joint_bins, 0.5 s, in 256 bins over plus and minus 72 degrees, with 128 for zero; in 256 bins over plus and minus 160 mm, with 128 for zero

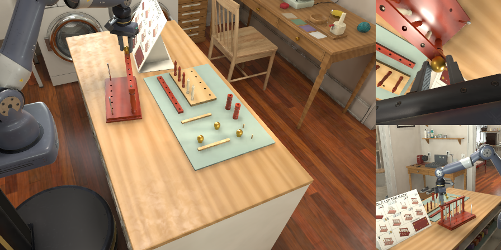R joints -31 47 61 0 73 160, 537 288 187, 0 0 -100, -77 63 0, 31. Torso joints 575. Base. Camera 288 -871 891, 31 63 -71, 91 -40 4

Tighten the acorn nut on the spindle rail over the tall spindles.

128 128 128 127 128 29 71 128 128 128 128
